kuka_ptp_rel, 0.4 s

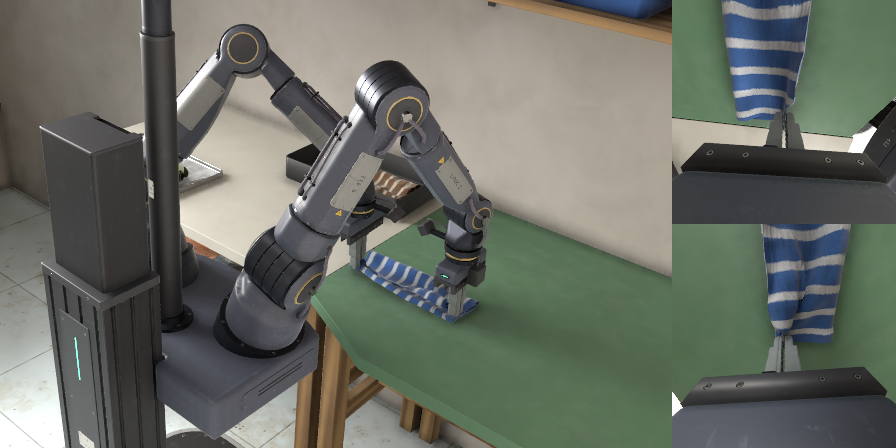R joints -1 17 -29 116 -13 36 -109, 372 -367 31, 7 0 -100, 100 3 7, 3. L joints -37 53 16 94 -37 53 -15, 372 -124 30, 7 0 -100, -100 -1 -7, 4. Torso joints 418. Base. Camera -805 -975 919, 69 54 -49, 64 -77 7

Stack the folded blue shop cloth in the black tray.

R: PTP_REL {A1 -0.67, A2 -1.24, A3 -0.08, A4 -0.26, A5 -0.61, A6 1.57, A7 0.58}
R: GRIP(0.0)
L: PTP_REL {A1 0.04, A2 -0.68, A3 0.35, A4 -0.36, A5 0.44, A6 1.01, A7 -0.47}
L: GRIP(0.0)
